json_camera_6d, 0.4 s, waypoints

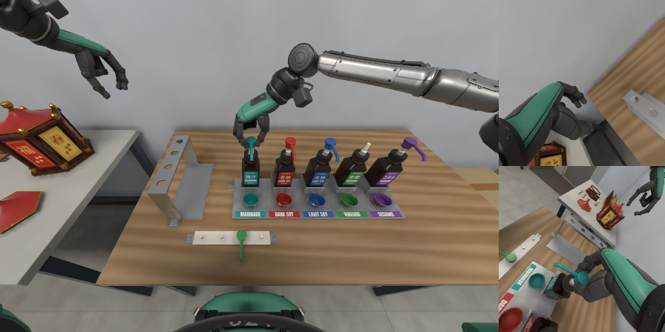R 6 -66 466, 0 68 73, -100 -1 1, 15, tips 15 31 124, 24 61 125, 6 63 125, -10 40 59, -21 40 53. L -367 -208 448, 1 68 73, -21 72 -66, 39, tips 15 -20 125, 24 -74 125, 6 -74 125, -10 -40 66, -21 -39 60. Base. Head 0 41. Camera 520, 0 -68 -73
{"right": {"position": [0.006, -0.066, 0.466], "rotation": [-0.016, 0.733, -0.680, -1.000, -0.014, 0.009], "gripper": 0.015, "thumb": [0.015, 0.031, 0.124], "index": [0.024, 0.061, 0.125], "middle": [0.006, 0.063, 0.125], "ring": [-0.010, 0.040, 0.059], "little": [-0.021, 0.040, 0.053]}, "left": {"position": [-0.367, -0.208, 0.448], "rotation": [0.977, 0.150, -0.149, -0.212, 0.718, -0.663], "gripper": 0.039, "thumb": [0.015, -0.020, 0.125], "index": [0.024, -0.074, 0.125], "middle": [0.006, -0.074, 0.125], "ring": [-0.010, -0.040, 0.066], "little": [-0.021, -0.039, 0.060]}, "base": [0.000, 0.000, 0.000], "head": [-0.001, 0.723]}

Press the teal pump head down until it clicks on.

{"right": {"position": [0.006, -0.069, 0.462], "rotation": [-0.016, 0.734, -0.679, -1.000, -0.013, 0.009], "gripper": 0.000, "thumb": [0.017, 0.055, 0.115], "index": [0.022, 0.049, 0.121], "middle": [0.006, 0.049, 0.119], "ring": [-0.011, 0.042, 0.057], "little": [-0.021, 0.041, 0.051]}, "left": {"position": [-0.367, -0.208, 0.447], "rotation": [0.977, 0.150, -0.149, -0.212, 0.718, -0.663], "gripper": 0.039, "thumb": [0.015, -0.020, 0.124], "index": [0.024, -0.074, 0.125], "middle": [0.007, -0.074, 0.125], "ring": [-0.010, -0.040, 0.066], "little": [-0.021, -0.039, 0.060]}, "base": [0.000, 0.000, 0.000], "head": [-0.001, 0.722]}
